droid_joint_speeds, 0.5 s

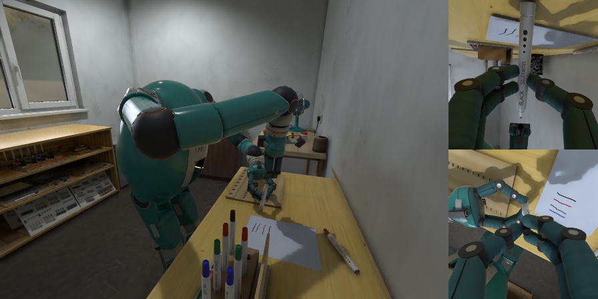R joints 76 65 -49 103 104 -89 124, 447 -169 183, -12 33 -94, 33 -88 -35, 0, tips 0 -9 145, 12 7 146, -12 7 147. L joints 46 30 -53 107 46 -30 -91, 432 -128 79, 32 -88 -34, 94 34 0, 7, tips 0 12 145, 12 -12 146, -12 -12 146. Torso joints 466. Base. Camera 501 -767 428, -30 91 -28, 95 32 1

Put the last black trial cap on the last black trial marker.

[-0.02, -0.03, -0.04, 0.06, -0.10, 0.04, 0.07, 1.00, 0.000, 0.000, 0.000, 0.000, 0.000, 0.000, 0.000, 0.000, 0.000, 0.00, 0.00, 0.00, 0.00, 0.00, 0.00, 0.00, 1.00, 0.000, 0.000, 0.000, 0.000, 0.000, 0.000, 0.000, 0.000, 0.000, 0.000, 0.000, 0.000, 0.000]
